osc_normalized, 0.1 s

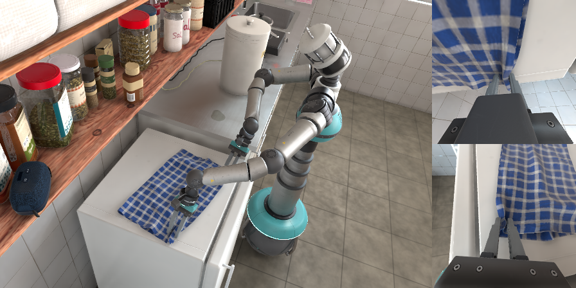R 297 319 866, 17 63 -76, 98 -20 4, 15. L 376 687 866, 12 46 -88, -99 16 -5, 23. Camera 116 1299 1926, 18 -72 -67, -93 -35 12

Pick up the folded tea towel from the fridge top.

[0.005, -0.003, 0.001, 0.000, 0.000, 0.000, 0.80, 0.011, 0.001, 0.000, 0.000, 0.000, 0.000, 0.68]
